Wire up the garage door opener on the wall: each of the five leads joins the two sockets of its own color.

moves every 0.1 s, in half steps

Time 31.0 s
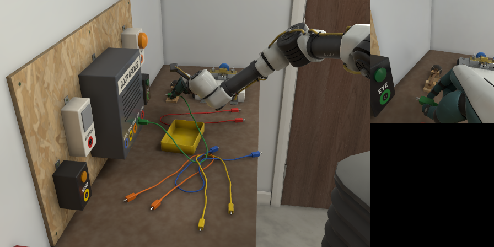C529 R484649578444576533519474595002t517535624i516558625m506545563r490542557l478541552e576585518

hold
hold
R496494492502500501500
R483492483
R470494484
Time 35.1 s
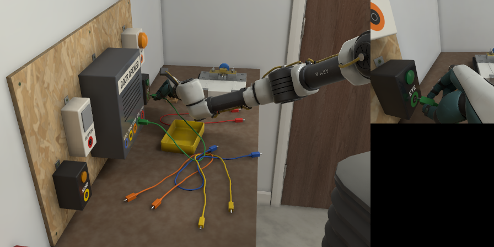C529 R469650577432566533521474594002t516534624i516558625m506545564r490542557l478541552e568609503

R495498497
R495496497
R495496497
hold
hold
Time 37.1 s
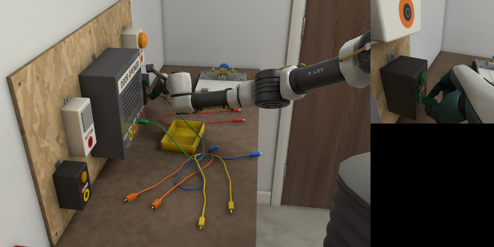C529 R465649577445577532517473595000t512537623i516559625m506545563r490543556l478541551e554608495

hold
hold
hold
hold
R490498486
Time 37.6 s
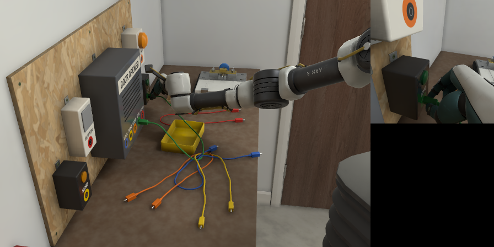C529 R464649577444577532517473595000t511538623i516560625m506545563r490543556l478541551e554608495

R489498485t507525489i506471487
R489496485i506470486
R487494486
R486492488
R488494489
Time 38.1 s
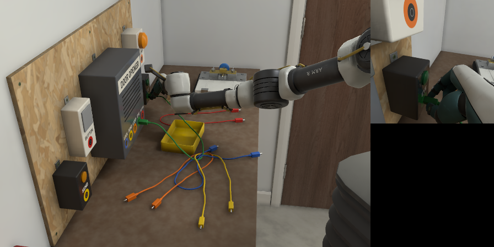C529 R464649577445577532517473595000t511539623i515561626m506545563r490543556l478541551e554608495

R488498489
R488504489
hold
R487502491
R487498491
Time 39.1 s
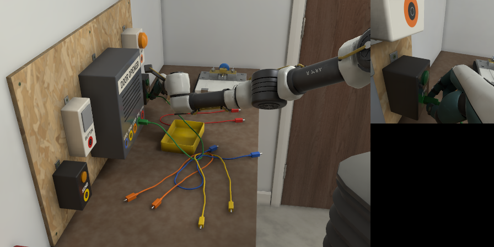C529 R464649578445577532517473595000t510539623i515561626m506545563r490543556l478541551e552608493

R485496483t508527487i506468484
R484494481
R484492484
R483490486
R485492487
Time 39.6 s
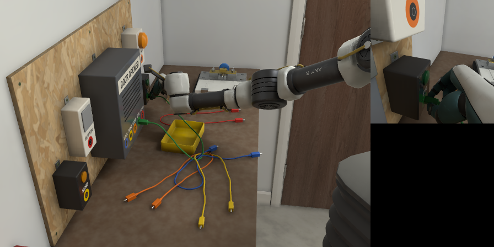C529 R464649577445577532518473595000t509540622i516561626m506545563r490543556l478541551e552608494

R485496487
R485502487
R484502489
hold
R484498489
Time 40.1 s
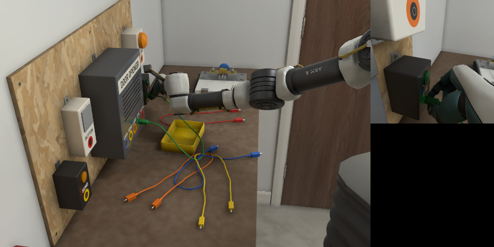C529 R463649577445577532518473595000t509540622i516561626m506545563r490543556l478541551e550607492

R485496490
R484496489
R483496486
hold
hold
R489496488
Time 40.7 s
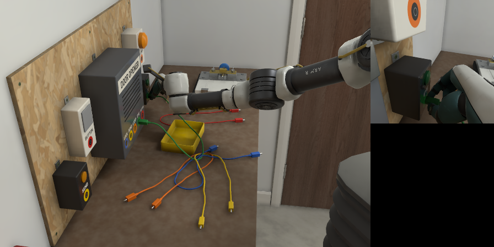C529 R463649577445577532518473595000t508540622i516561626m506545563r490543556l478541551e550607492

R492496487
R496496488
R499496487
R501494488
R502494487
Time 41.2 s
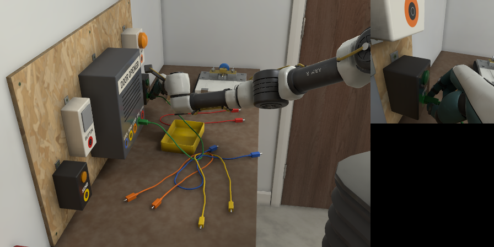C529 R464649577444577532517473595000t510540622i516561626m506545563r490543556l478541551e554608495

R502494487
R502494487
hold
hold
R503496492
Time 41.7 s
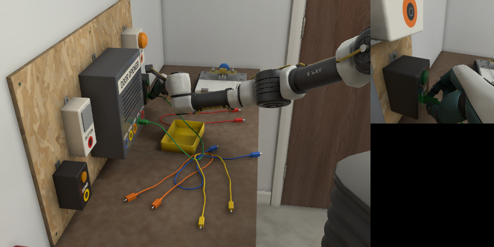C529 R464649577444576532517473595000t511540623i517561626m506545563r490543556l478541551e556609497

R505496493
R505496496t506526487
R505496496
hold
hold
R507496497
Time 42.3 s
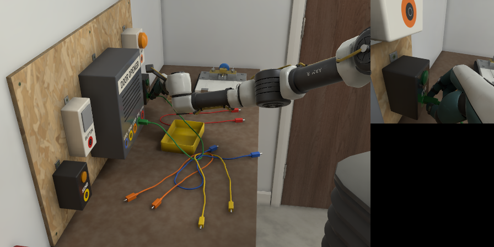C529 R464649577443576531516473595000t511540623i517561626m506545563r490543556l478541551e556608496

R510496500
R509494501
R509494501
hold
hold
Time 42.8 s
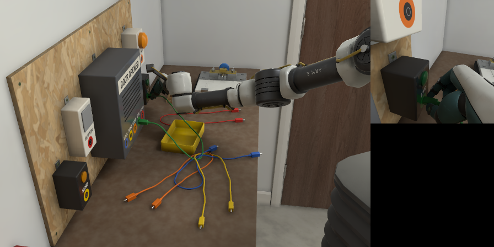C529 R464649578443576531516474595000t511539623i517560626m506545563r490543556l478541551e556608497

Rt503515495i502483494
R506496499t500501500i500501500
Rt500498500i500502500
R506492499t500497500i499504500
R513482502502500504500t502493500i499506500m500499503r500499502l500499501
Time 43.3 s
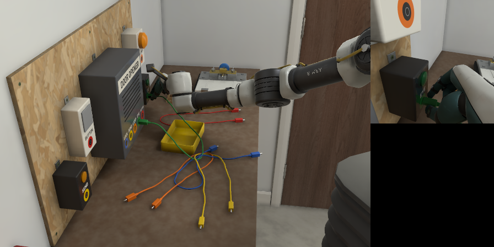C529 R465649578443576531516474595005t510534623i517563626m506545563r490543556l478541551e556608496

R522468500504500508500t504492501i499505500m500499507r500500504l501497503
R532456488512502508500t505492501i499502500m500498507r500499504l501498505
R541452472517506504500t504496500m500500506
R547456442526506498500t501499500m500500505r500497504l500500502
R551460419533508494500t500502500m500500502r500498505l500500502
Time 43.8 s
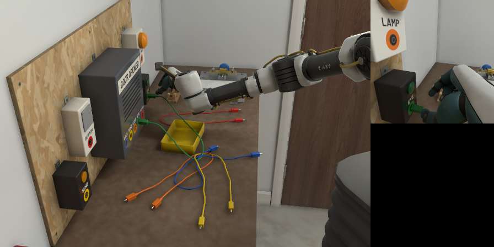C529 R473640572443569543520461590014t515526624i516566626m507543573r490540562l479539556e571602509

R553466398536508491500m500500502r500498503
R554468389534506489500r500500502l500500502
R556472388528506490500r500500501
R557474389523506491500l500500502
R558478392514506490500
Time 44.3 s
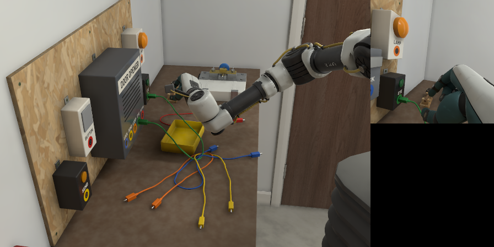C529 R487633546450560562521438576012t515528624i516566626m507543574r490540566l478539559e580598514

R559482390508504488500
R556488388497502486500
R548496388488500482500
R532506386478494480500
R515518391470486480500
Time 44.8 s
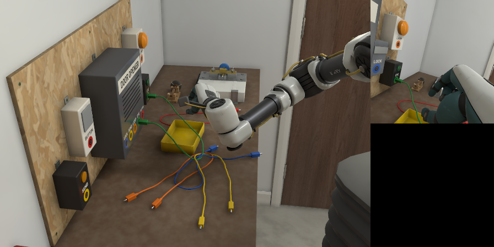C529 R499633519458572556511443581012t515528624i516566626m507543574r490540566l478539559e586607511

R495522402469480481500
R485520419471480485500
R483514447481486492500
R491506474491492496500
hold
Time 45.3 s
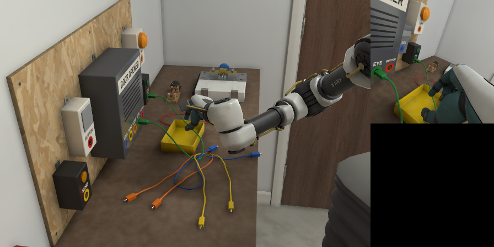C529 R497638505460583538496457590012t515528624i516566626m507543574r490540566l478539559e586618502

hold
hold
hold
hold
R497500498
hold
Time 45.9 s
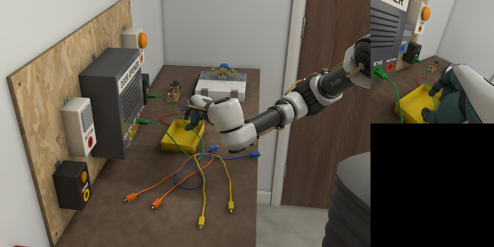C529 R496638505460583538496457590012t515528624i516566626m507543574r490540566l478539559e586618503

hold
hold
R487506474491492499500
R472514449482482497500
R455520428475472497500
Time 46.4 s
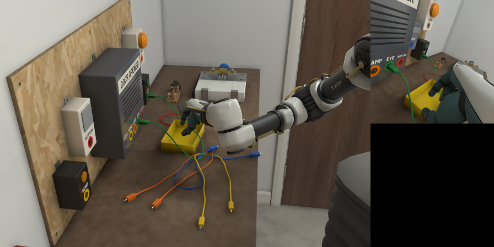C529 R493640499458586528488464593012t515528624i516566626m507543574r490540566l478539559e586621500

R446522416472468498500
R438524411468464500500
R433524407468462504500
R427524408466460511500
R428526411467462513500
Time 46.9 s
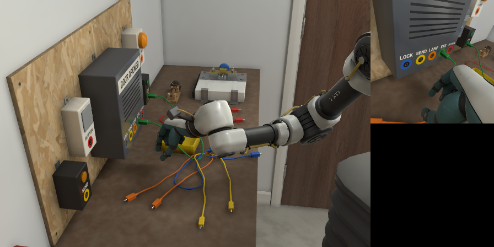C529 R476647475452587490460488591012t515528624i516566626m507543574r490540566l478539559e582631487

R434530423469468513500
R444538437475474512500
R460542460480482508500
R476540481487490505500
R491526496
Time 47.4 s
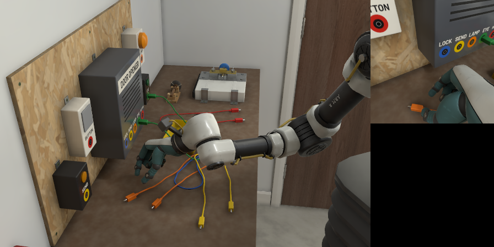C529 R465656463450580468446500584012t515528624i516566626m507543574r490540566l478539559e579635479

hold
R503500499
hold
hold
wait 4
R492504494500494500500
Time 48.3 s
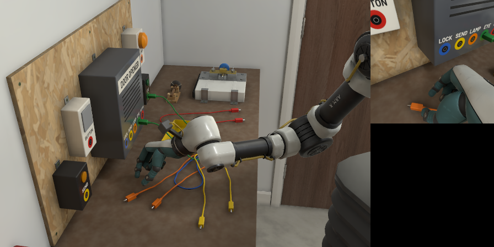C529 R465657464450580467445500584012t515528624i516566626m507543574r490540566l478539559e580636479

R481512489500490500500
R476520486500488500500
R477524484499486502500
R482528488500486500500
R486528493500488500500
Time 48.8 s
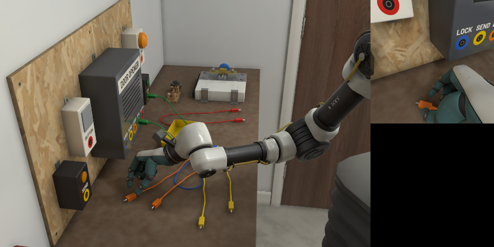C529 R460663461454580462436500577012t515528624i516566626m507543574r490540566l478539559e577637476

R492526494
R496524495
R501516496
R499510497
hold
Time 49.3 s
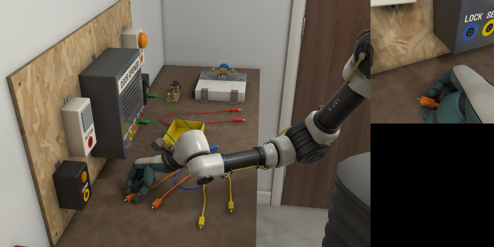C529 R459668460454580461435500576012t515528624i516566626m507543574r490540566l478539559e577638473

hold
hold
Rt499505500i500494500
R501500498
Ri500493500
Rt499505500i500493500
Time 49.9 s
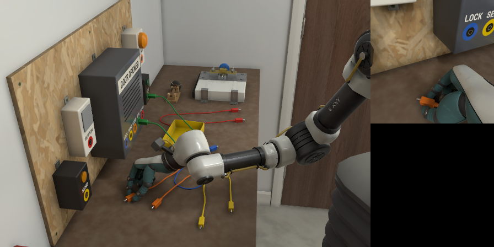C529 R459668460454580461435500576005t516532625i516560626m507543574r490540566l478539559e577638473

Rt499505500i500493500
Rt499505500i501492499
Rt500504499i501493498
Rt500508497i502490496m500500498r500501498l501501498
Rt500512495i502486494m500500497r500500497
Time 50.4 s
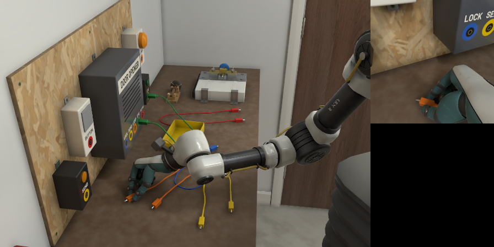C529 R459668460454580461435500576002t516533625i516557626m507543573r490540564l479539558e577638473

R501500498i502487495m500500497l501501497
Rt500512496i502488496m500500497r500500497
Rm500500497r500500497l500500498
Rm500500497l500500498
Rm500500497r500500497l500500498
hold
R501498498t500515495i502487495m500500497r499501497l500501498
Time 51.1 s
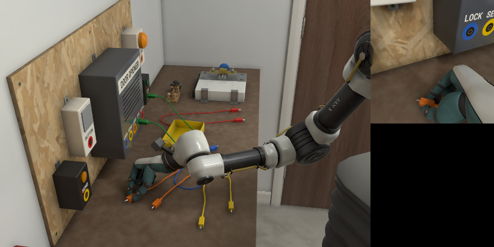C529 R459668460454580461435500576002t516533624i516556626m507544567r491540559l479540554e577638473

R501490498t501517495i503485494m500500497l500501498
R503480499l500501498
R506462502t501512496i502489496m500501498r500501499
R515450506t500507498i500492498l500501499
R531444519504508498500i500492497m500501500r500502500
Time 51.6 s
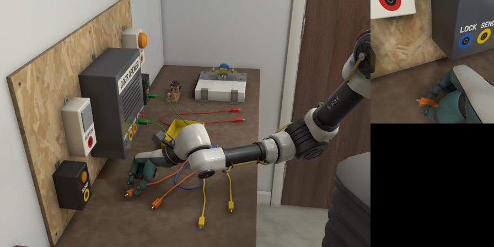C529 R460663461454580461435500576002t516534624i516557626m507545563r490541557l478542551e577636476

R547444535507516497500
R559450555511530495500l501499501
R562456569516542494500t501509497i502490497
R555460582519552496500t501511496i502489496r500500499l501500500
R545460587519556501500t501513496i502487495l500501499
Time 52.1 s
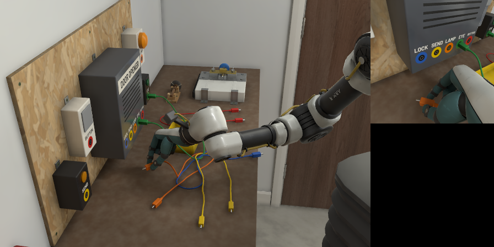C529 R473652476449584483458494591002t516534624i516557626m507545564r490543557l479541552e582630488

R529460588520560506500t501514496i502485495m500500499
R515458588520562509500t501515495i503484494
R499460575519560511500t501516495
R487462561518552512500
R476472539514538512500
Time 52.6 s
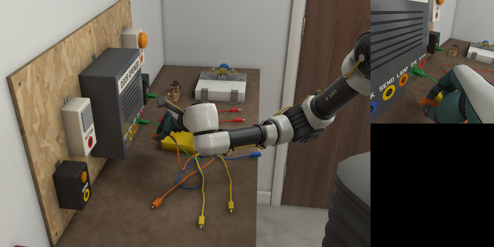C529 R475642498444580522506478597002t516534624i517556626m507545563r490543556l478542551e575631485

R472482522509524508500
R482490509t501511497i501488496
R493494503502504501500t500507498i500492497
Rm500500501
Rt501508498r500500501l500499501
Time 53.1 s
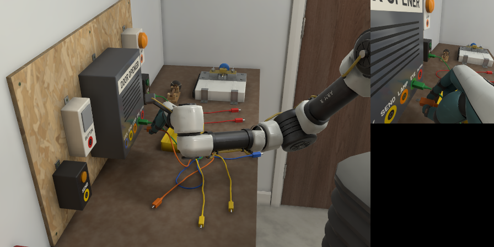C529 R472640501444577531518474595003t516533624i516557626m507545563r490543556l478542551e569632479

R501496498
R497498498501502503500
R489498498501508506500
R482500497502514508500
R480500498503516509500
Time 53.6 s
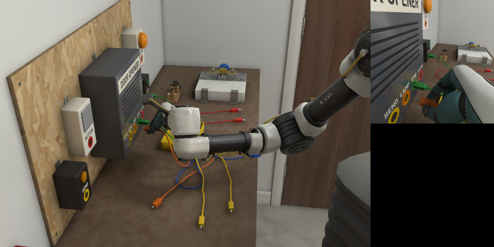C529 R470640501443575534523475594003t516533624i516557626m507545564r490543557l478541552e567633476

R482500497503512507500
R484498499
R486496500501502503500
R489496502
R492496502
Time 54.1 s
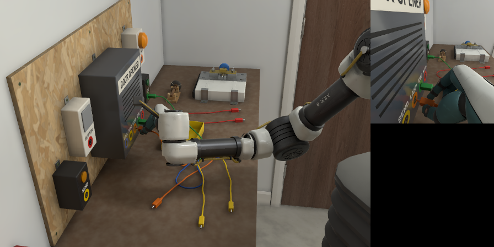C529 R465641502443572538530475592003t516533624i516557626m507545564r490543557l478541552e562633471

R493496500
R496496499
hold
R498496499t501510497i502491497
Rt501511496i502489496r500500499
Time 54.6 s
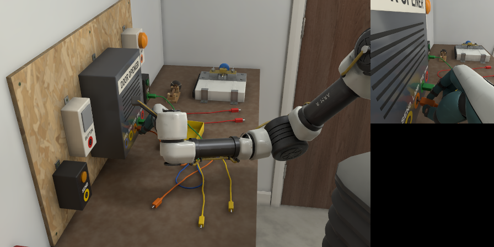C529 R464640502443572538530475592002t516534624i516557626m507545564r490543557l478541552e561632470

Rt501513496i502487496l501501499
Rt502514496i502486495m500500499
Rt502518494i503481493
R496496499t503526489i505473487
R493496500500498500500t504526489i506472487
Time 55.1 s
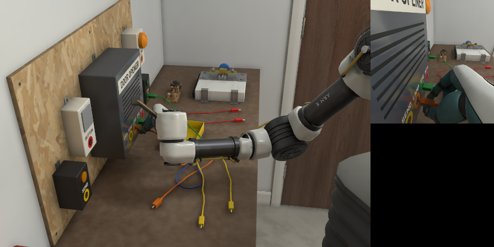C529 R464640502443572538530475592001t515535624i516557626m507545563r490542556l479542551e561632470

R491494499498492496500t504527488
R491494499498486492500t505526489i506472486r499501499
R489494498500482490500
R488498496498484492500
R485498494499488494500
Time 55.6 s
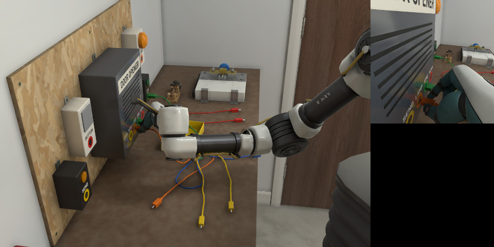C529 R463640502444576532519474595000t515536624i516557626m507545563r490543556l478542551e562631473

R482500495
R478500492
R477500491
R478500490
hold
